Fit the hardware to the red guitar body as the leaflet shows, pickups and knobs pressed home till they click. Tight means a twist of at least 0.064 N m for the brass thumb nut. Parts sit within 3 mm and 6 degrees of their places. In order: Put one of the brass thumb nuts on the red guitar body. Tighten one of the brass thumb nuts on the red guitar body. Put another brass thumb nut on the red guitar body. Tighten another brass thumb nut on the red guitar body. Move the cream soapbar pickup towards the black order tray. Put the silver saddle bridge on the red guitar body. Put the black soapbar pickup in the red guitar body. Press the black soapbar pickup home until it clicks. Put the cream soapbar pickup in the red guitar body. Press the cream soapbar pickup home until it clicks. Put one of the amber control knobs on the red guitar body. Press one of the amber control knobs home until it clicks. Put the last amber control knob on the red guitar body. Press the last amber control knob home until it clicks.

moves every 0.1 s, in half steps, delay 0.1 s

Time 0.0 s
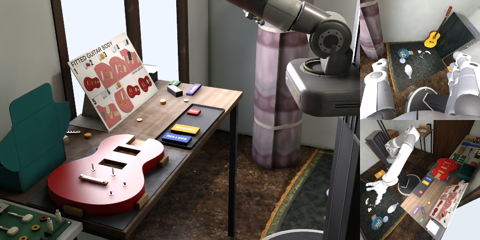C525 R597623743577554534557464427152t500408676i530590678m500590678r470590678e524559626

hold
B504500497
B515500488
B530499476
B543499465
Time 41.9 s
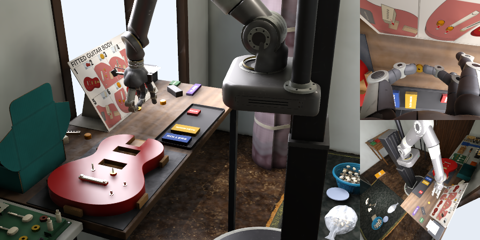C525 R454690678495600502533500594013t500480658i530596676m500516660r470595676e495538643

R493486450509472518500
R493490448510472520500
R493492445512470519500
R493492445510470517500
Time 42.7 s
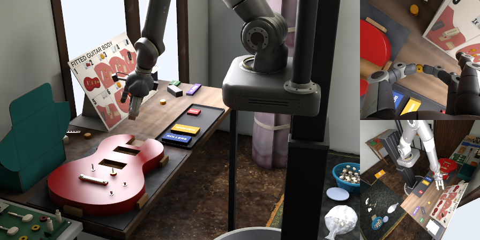C525 R450686654467594510489486598013t500480658i530596676m500516660r470595676e505528641

R489492436512468509500e491494462
R488492434510466507500
R488494434512466506500
R485494434511466504500
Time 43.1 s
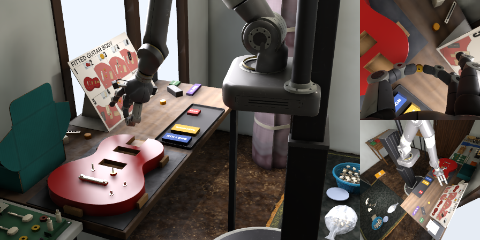C525 R447684640459591509466476591013t500480658i530596676m500516660r470595676e503526634

R485492431510466503500
R487492432510466500500
R485492434512466499500
R481490432510466497500
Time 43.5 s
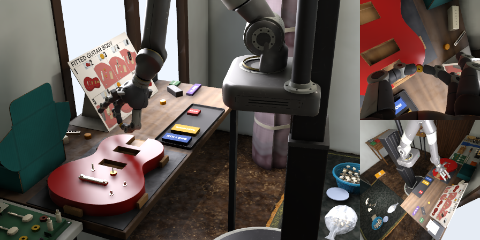C525 R444683625456590505444468576013t500480658i530596676m500516660r470595676e501525623

R481490432509466496500
R483492435511466494500
R482492436510466493500
R479492436510466490500
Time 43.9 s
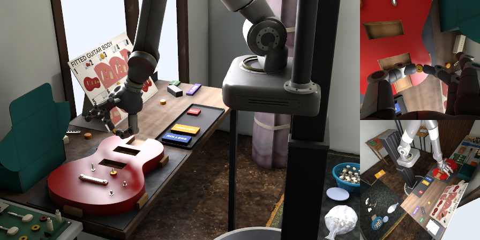C525 R440681610459591501425465556013t500480658i530596676m500516660r470595676e501524611

R478492441512468489500
R480492440510468487500
R481492442509468486500
R479492446508470484500
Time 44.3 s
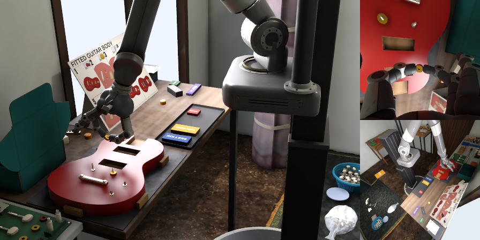C525 R436679596467594499410469532013t500480658i530596676m500516660r470595676e502525600

R477494447510470483500
R479494448508470481500
R480496450506470481500
R481496452504470479500
